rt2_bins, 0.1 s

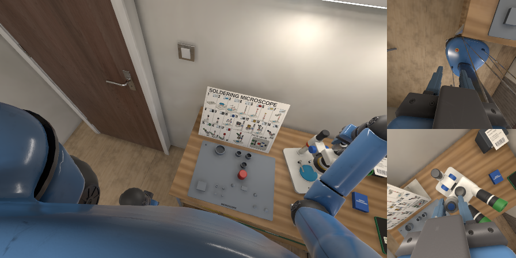R 556 -439 324, 31 -14 -94, -44 -90 0, 32. L 138 223 148, 5 0 -100, 0 -100 0, 42. Base. Camera 95 20 941, 49 15 -86, 30 -95 0

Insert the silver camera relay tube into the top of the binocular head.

0 130 119 127 129 127 128 191 128 128 128 128 128 128 141 128 128 128
